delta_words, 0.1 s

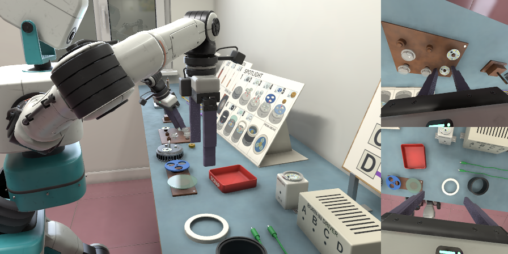R 20 272 685, 0 100 0, 19 0 -98, 128. L -54 440 1360, 39 89 26, -55 0 84, 44. Base. Camera 1243, -1 31 95, 100 2 0

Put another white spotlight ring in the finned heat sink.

R right 0 L right 1 down 2 away 1 tipaway 0 B500500500
